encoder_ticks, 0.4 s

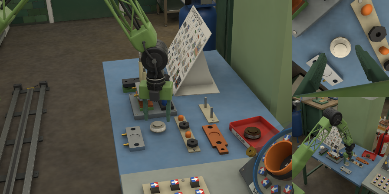R joints 12 42 111 0 28 -82, 791 -161 49, 0 0 -100, 94 -34 0, 68. Torso joints 610. Base. Camera 592 -1401 793, 11 88 -46, 99 -16 -5
2189,2522,3305,2047,2366,1113,68,610,0,0,2048

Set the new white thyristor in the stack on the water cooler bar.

2189,2552,3313,2046,2328,1113,68,611,0,0,2048
